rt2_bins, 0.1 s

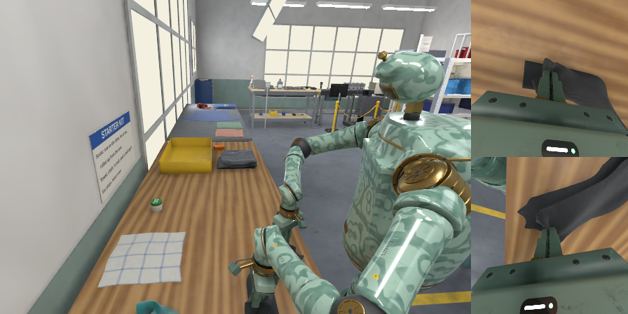R 342 -11 877, 0 0 -100, 61 80 0, 3. L 393 274 875, 12 5 -99, 37 -93 0, 4. Base. Camera 303 799 1518, 27 -89 -36, -95 -30 2

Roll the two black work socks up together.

0 125 128 123 128 128 128 254 125 128 123 128 128 128 250 128 128 128
